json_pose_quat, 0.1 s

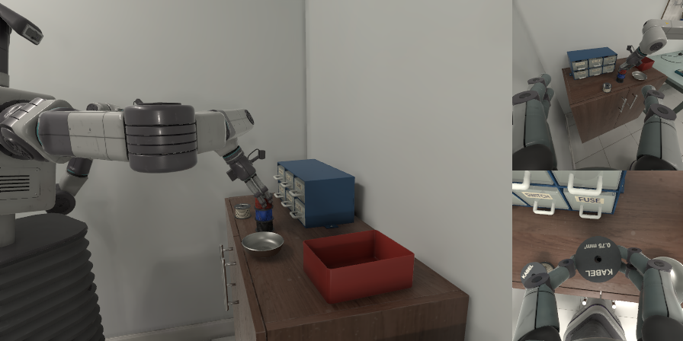R 536 -487 104, 40 -29 -87, -59 -81 0, 44, tips 0 -31 145, 12 30 146, -12 31 146. L 548 -36 318, 35 -90 -27, -93 -36 -1, 126, tips 0 75 145, 12 -74 147, -12 -74 147. Camera -167 -975 376, 79 57 -21, 57 -82 -5
{"right": {"position": [0.536, -0.487, 0.104], "rotation": [0.080, 0.918, -0.301, 0.245], "gripper": 0.044, "thumb": [0.000, -0.031, 0.145], "index": [0.012, 0.030, 0.146], "middle": [-0.012, 0.031, 0.146]}, "left": {"position": [0.548, -0.036, 0.318], "rotation": [0.337, 0.654, -0.454, 0.502], "gripper": 0.126, "thumb": [0.000, 0.075, 0.145], "index": [0.012, -0.074, 0.147], "middle": [-0.012, -0.074, 0.147]}}

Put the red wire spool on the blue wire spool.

{"right": {"gripper": 0.051, "thumb": [0.000, -0.035, 0.145], "index": [0.012, 0.034, 0.147], "middle": [-0.012, 0.034, 0.146]}, "left": {"rotation": [0.337, 0.654, -0.454, 0.503]}}
